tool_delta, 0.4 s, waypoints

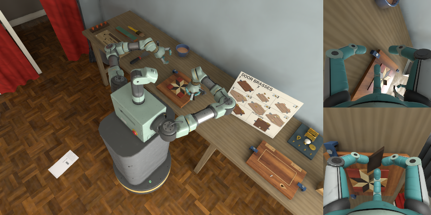R 271 1109 862, 0 100 0, -96 0 -28, 30, tips 0 -29 133, 18 10 132, -17 10 132. L 91 1045 1201, 62 74 26, 62 -67 40, 57, tips 0 37 138, 31 -18 138, -31 -18 138. Base. Camera 1995, 4 83 56, 100 -4 0

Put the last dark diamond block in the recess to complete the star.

R412537515500499491484t500510494i498494497m502493497 L533503500484497497501t500500500i500500500m500500500 B500500500
